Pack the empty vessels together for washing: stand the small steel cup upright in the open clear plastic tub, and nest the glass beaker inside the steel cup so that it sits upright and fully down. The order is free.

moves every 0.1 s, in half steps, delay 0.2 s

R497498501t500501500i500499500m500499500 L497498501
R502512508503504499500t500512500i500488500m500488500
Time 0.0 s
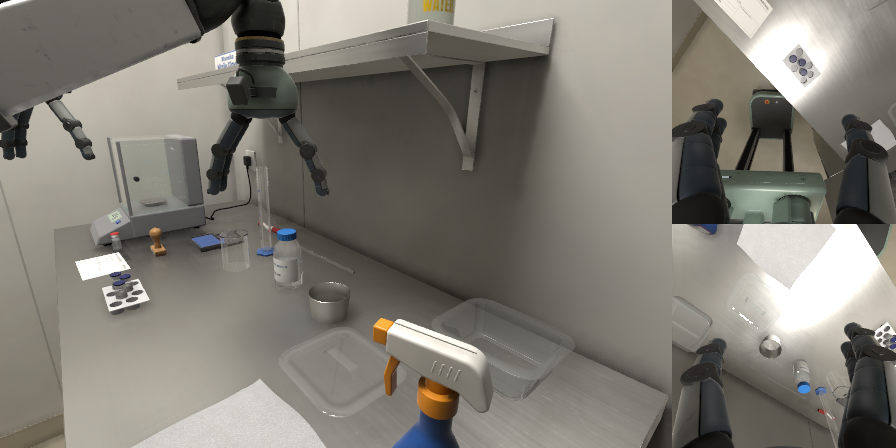C518 R479521372500600500401500514126t500425646i512574647m488574647e461470358 L373515418500600501599500486126t500575645i512426647m488426647e359464399

R505532521511510498500
R512558535519518496500t500507500i500498500m500498500
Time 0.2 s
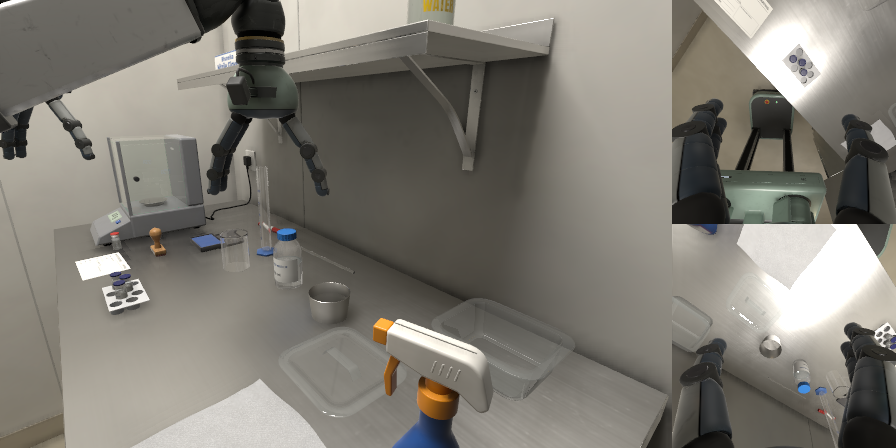C518 R480521372500600500401500514126t500428646i512571647m488571647e461470358 L373515418500600501599500486126t500575645i512426647m488426647e359464399

R517578546526528494500t500507502i500496501m500496501
R519588550532532493500t500500499i500498500m500498500
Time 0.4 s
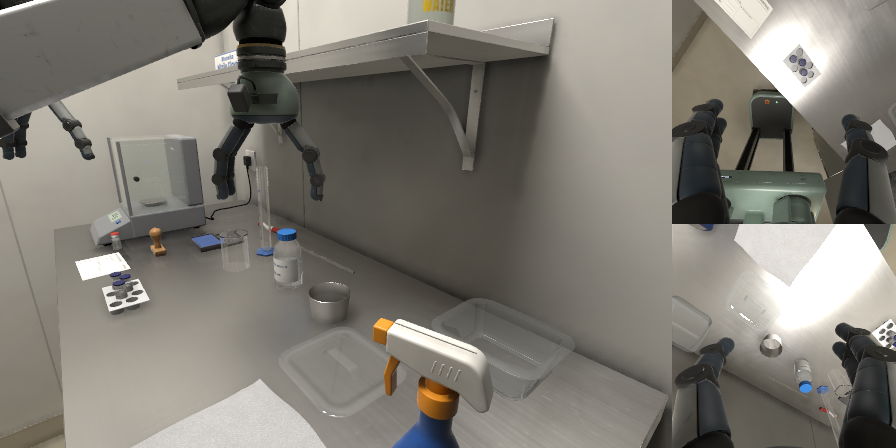C518 R480523374501600503401500516110t500436646i512563647m488563647e461471359 L372515418500600501599500486126t500575645i512426647m488426647e359464399

R520590553534536490500t500500499i500497499m500497499
R518588551535536488500t500499499i500498499m500498499
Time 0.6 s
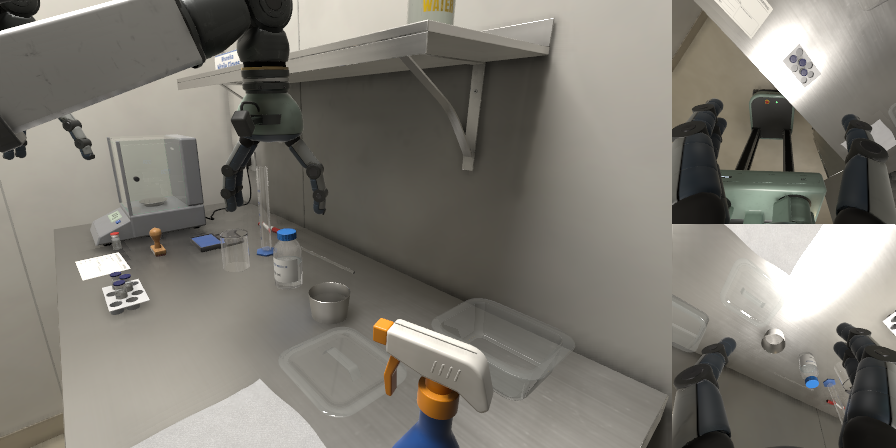C518 R482530378503600510403500524110t500437647i512564648m488564648e461476358 L372515418500600501599500486126t500575645i512426647m488426647e359464399

R516586550535538485500t500511501i500493501m500493501
R516584547536538483500t500501500i500499500m500499500
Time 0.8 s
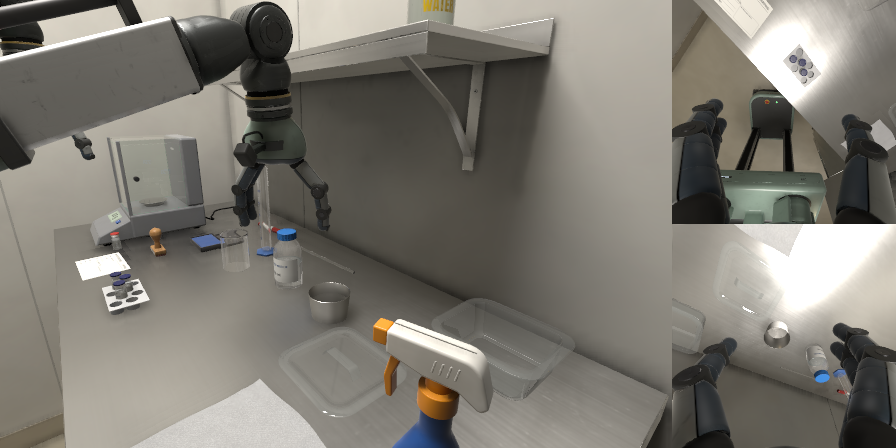C518 R483537382506598518406500533107t500437646i512561647m488561647e461483357 L373515418500600501599500486126t500575645i512426647m488426647e359464399

R515584549534538482500t500509501i500492501m500492501
R515584549534536480500t500495499i500503499m500503499
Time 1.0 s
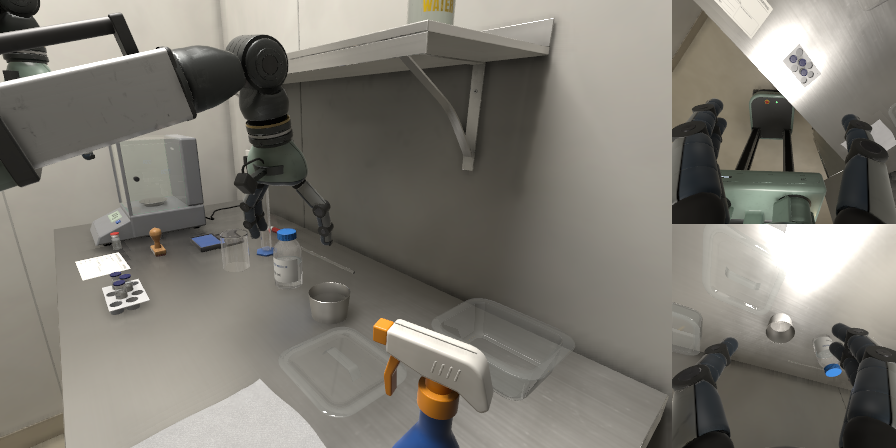C518 R485544386512596526409500542100t500442646i512559647m488559647e459490356 L373515418500600501599500486126t500575645i512426647m488426647e359464399

R515586552532536478500
R517590553530536477500
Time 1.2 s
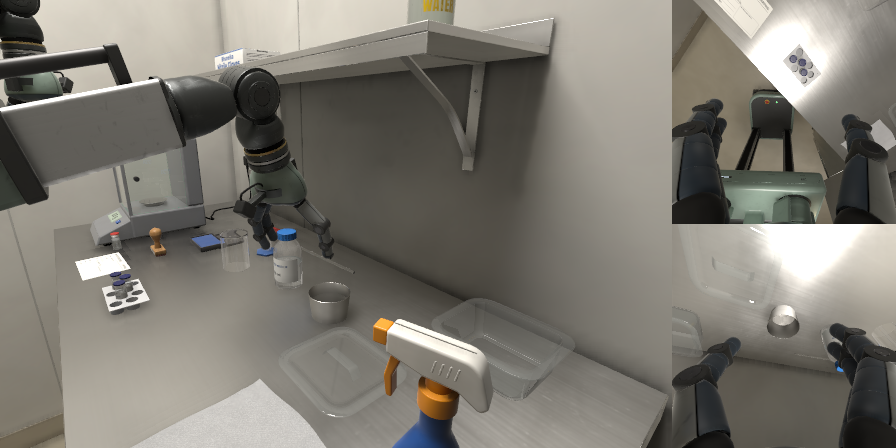C518 R487550390520592533414500551096t500443647i512556648m488556648e456497355 L373515418500600501599500486126t500575645i512426647m488426647e359464399

R518594554529536476500
R515588552525532478500
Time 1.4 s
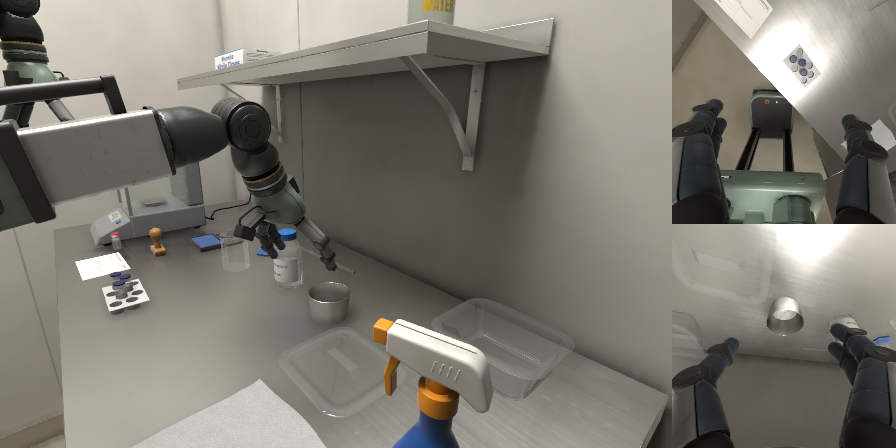C518 R488557394528588538420500559103t500439646i512559647m488559647e452505355 L373515418500600501599500486126t500575645i512426647m488426647e359464399

R512576545521526480500
R508554535515518486500
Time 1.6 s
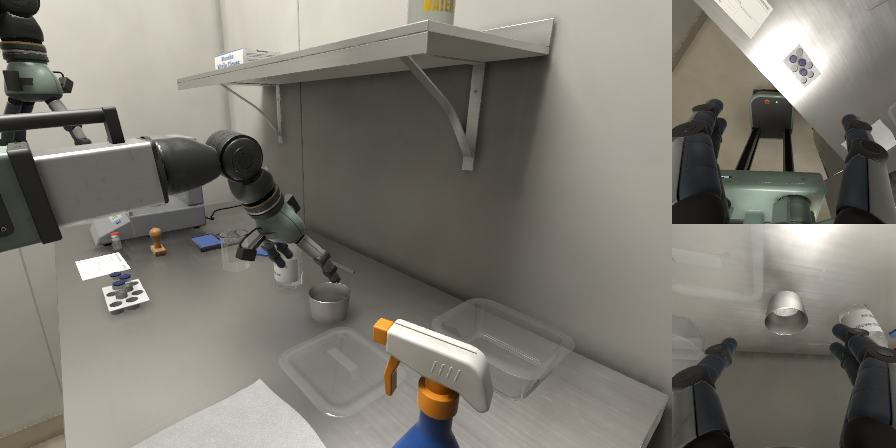C518 R490565398537583541426500567105t500438646i512560647m488560647e449513356 L373515418500600501599500486126t500575645i512426647m488426647e359464399

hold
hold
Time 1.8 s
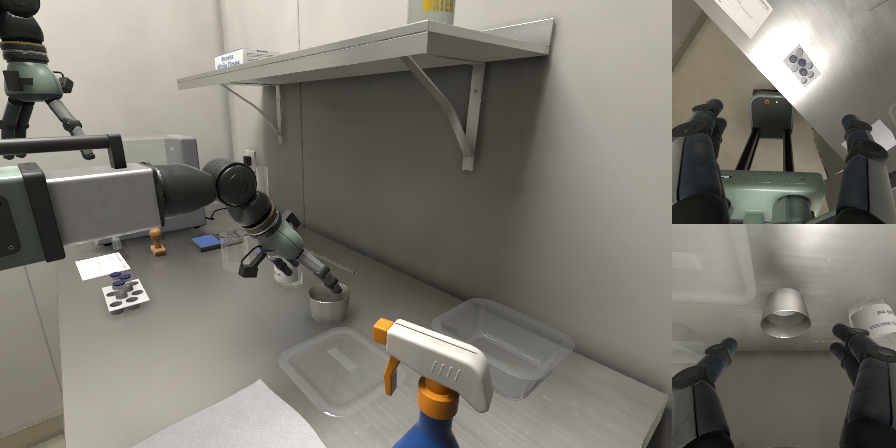C518 R492572402546578543432500573106t500438646i512561647m488561647e445523359 L373515418500600501599500486126t500575645i512426647m488426647e359464399

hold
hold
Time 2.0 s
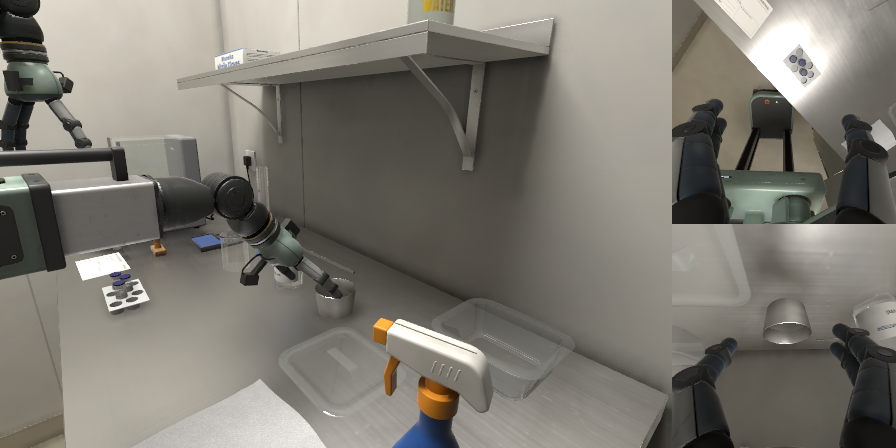C518 R492573404548577543433500574106t500438646i512561647m488561647e445525360 L373515418500600501599500486126t500575645i512426647m488426647e359464399

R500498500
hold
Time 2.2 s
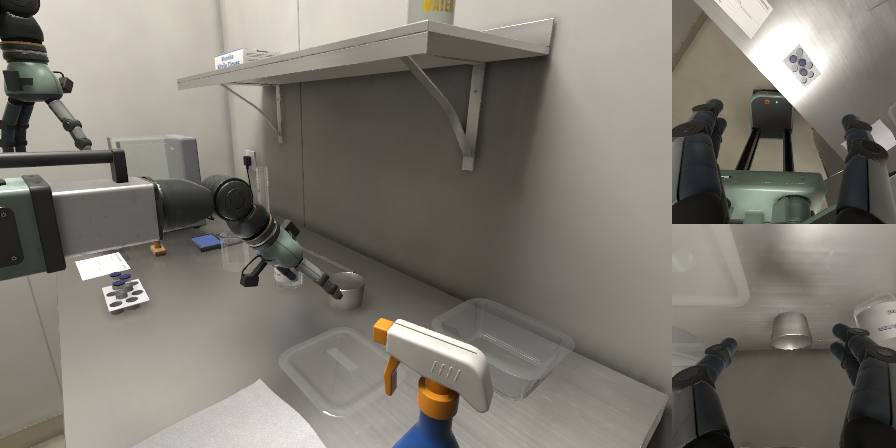C518 R492573404548576543433500574106t500438646i512561647m488561647e444525360 L373515418500600501599500486126t500575645i512426647m488426647e359464399

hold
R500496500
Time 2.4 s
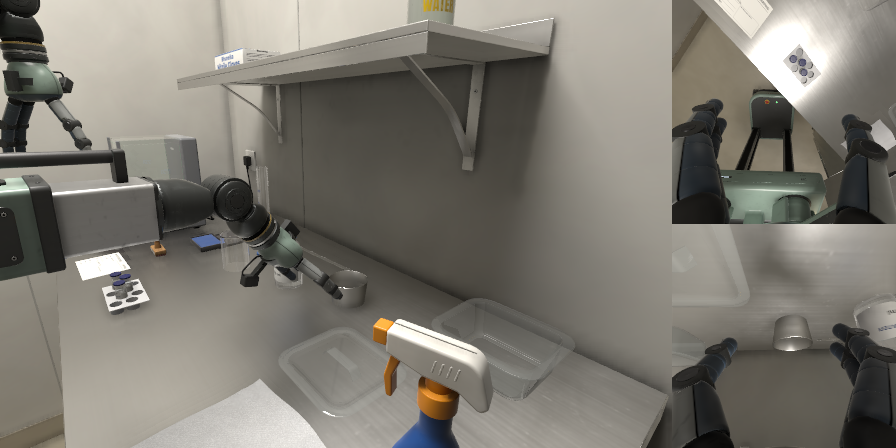C518 R492573404548576543433500574106t500438646i512561647m488561647e445525360 L372515418500600501599500486126t500575645i512426647m488426647e359464399

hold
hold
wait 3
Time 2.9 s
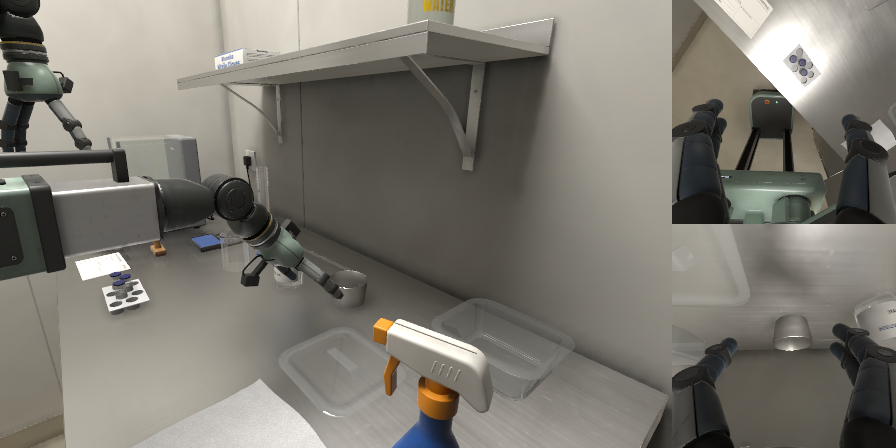C518 R492573404548576543433500574106t500438646i512561647m488561647e445525360 L373515418500600501599500486126t500575645i512426647m488426647e359464399

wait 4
R497498501
hold
hold
R511500520498498499500
R528500541498494499500
R545502565498488499500
R556504578500486500500
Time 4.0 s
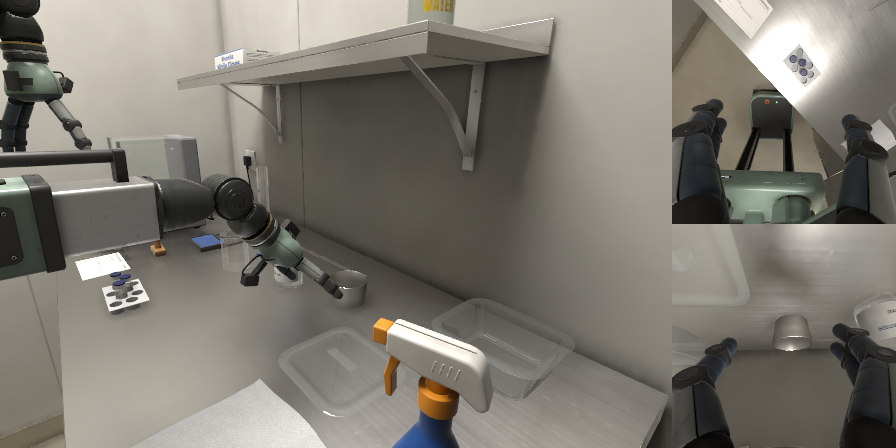C518 R493573405548576543433500574106t500438646i512561647m488561647e446525362 L372515418500600501599500486126t500575645i512426647m488426647e359464399

R555512575500488500500
R548522565500492500500
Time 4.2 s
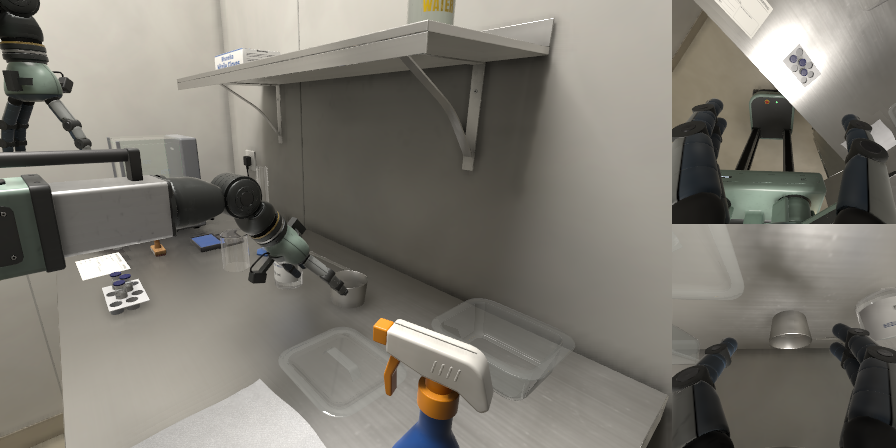C518 R495573408547577544431500573106t500438646i512561647m488561647e448525364 L372515418500600501599500486126t500575645i512426647m488426647e359464399

R536534549
R530542538
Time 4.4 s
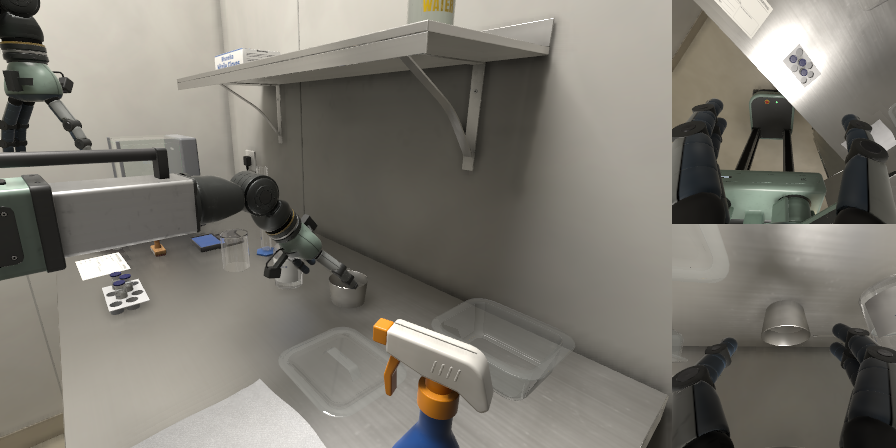C518 R501575416545577546428500569106t500438646i512561647m488561647e456527372 L373515418500600501599500486126t500575645i512426647m488426647e359464399

R527546531
R523544526
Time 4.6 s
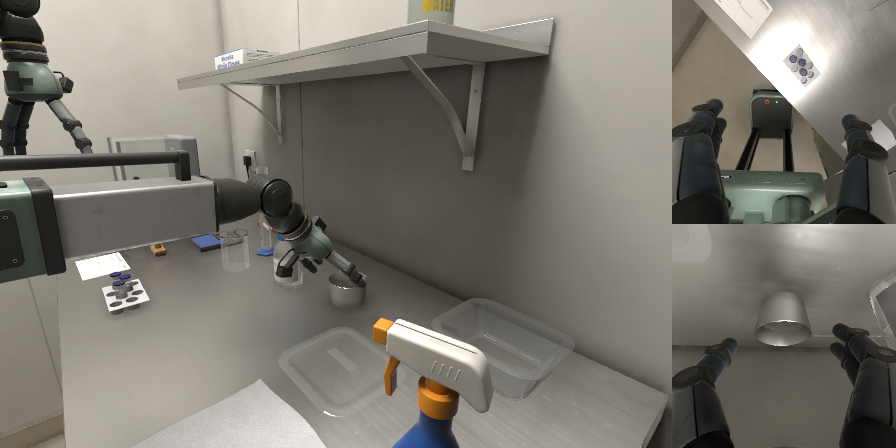C518 R504577420544577546427500569106t500438646i512561647m488561647e459529375 L373515418500600501599500486126t500575645i512426647m488426647e359464399

R516530519
hold
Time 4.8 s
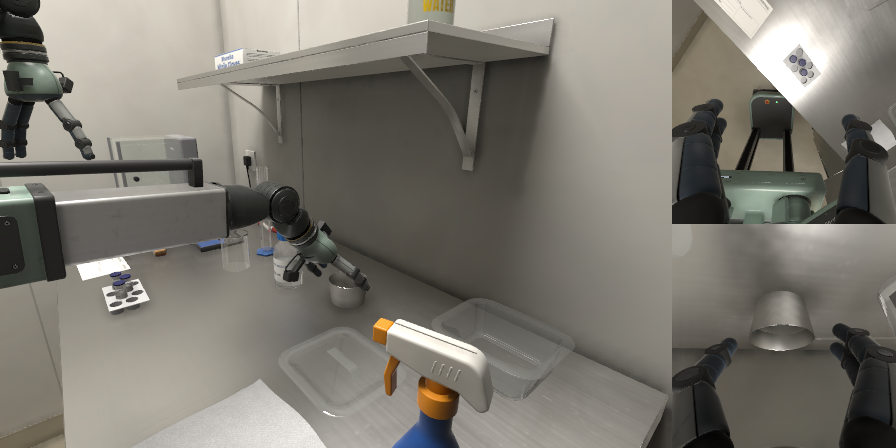C518 R506581422544577546427500569106t500438646i512561647m488561647e462533377 L373515418500600501599500486126t500575645i512426647m488426647e359464399

hold
hold
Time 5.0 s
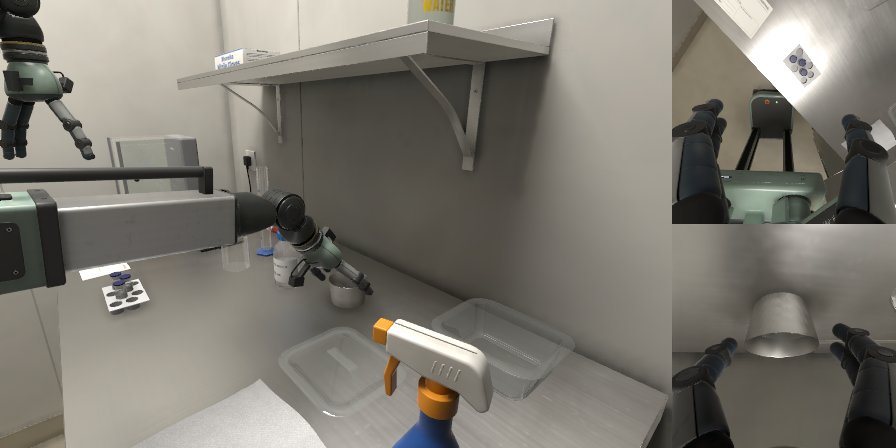C518 R508583423544577546427500569106t500438646i512561647m488561647e462534378 L373515418500600501599500486126t500575645i512426647m488426647e359464399

hold
hold
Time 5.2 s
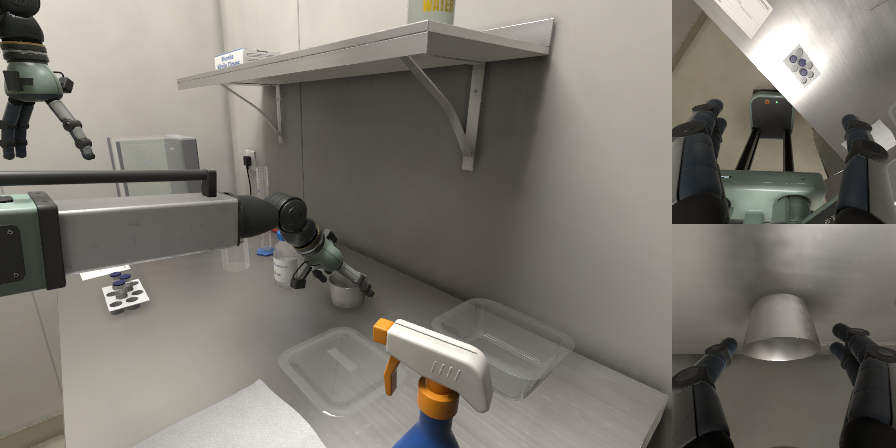C518 R508584424544577546427500569106t500438646i512561647m488561647e463535378 L373515418500600501599500486126t500575645i512426647m488426647e359464399

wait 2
R501500503t500514500i500488500m500488500
R502502504
Ri500488500m500488500
R502500501i500488500m500488500
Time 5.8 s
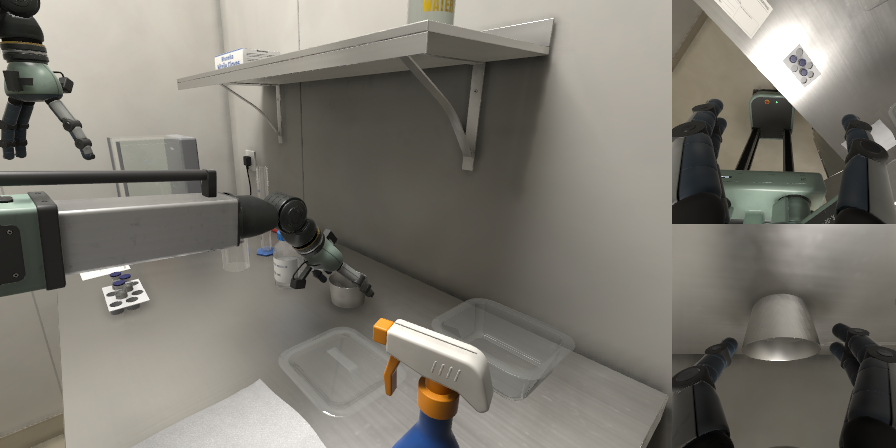C518 R508584424544577546427500569102t500440646i512559647m488559647e463535378 L373515418500600501599500486126t500575645i512426647m488426647e359464399

Rt500502500i500489500m500489500
Rt500503500i500495500m500495500
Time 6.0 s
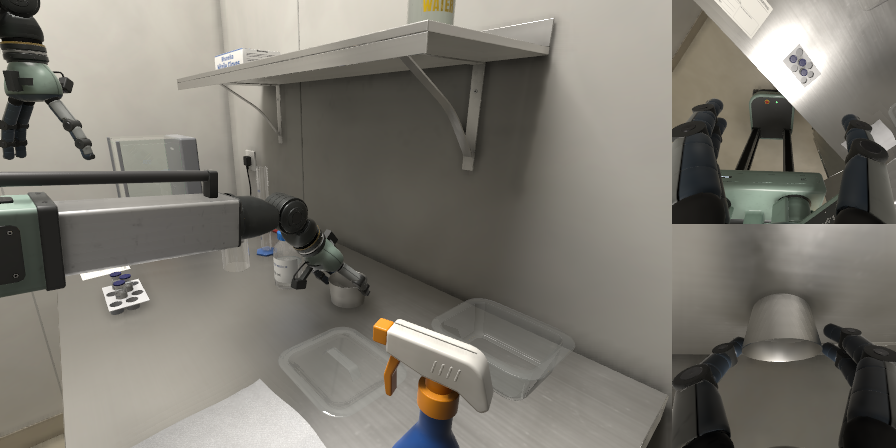C518 R508585424544577546427500569082t500450646i512550647m488550647e463535379 L373515418500600501599500486126t500575645i512426647m488426647e359464399

Rt500495500i500500499m500499500
Rt500501500i500498500m500498500
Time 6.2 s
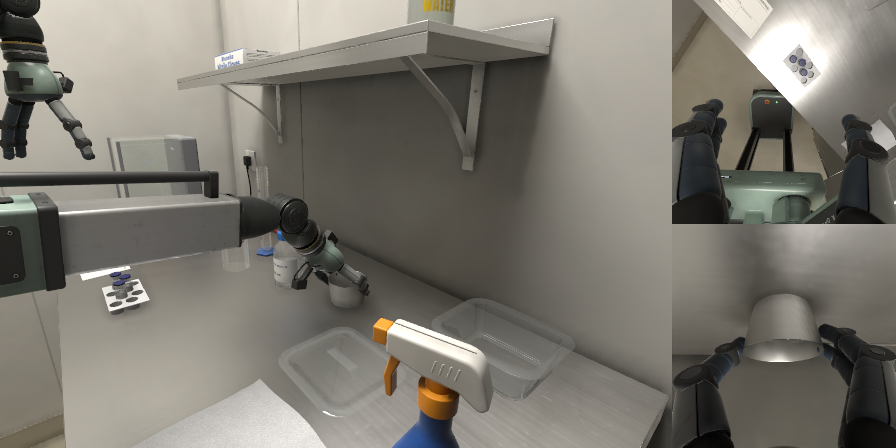C518 R508585424544577546427500569076t500450646i512543647m488544647e463535379 L373515418500600501599500486126t500575645i512426647m488426647e359464399

Rt500507500i500494500m500494500
R500494500t500511500i500491500m500490499
